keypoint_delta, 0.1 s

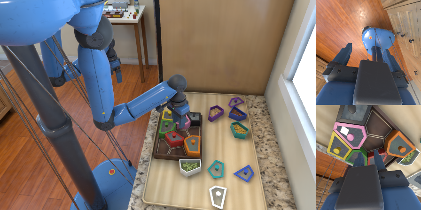R 53 776 736, 3 100 2, 60 -1 -80, 33. L -298 795 1147, 0 100 0, 61 0 -79, 94. Base. Camera 882, -4 67 74, 100 5 0

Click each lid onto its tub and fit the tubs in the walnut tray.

R523500444517501504487500488 L500500500 B500500500
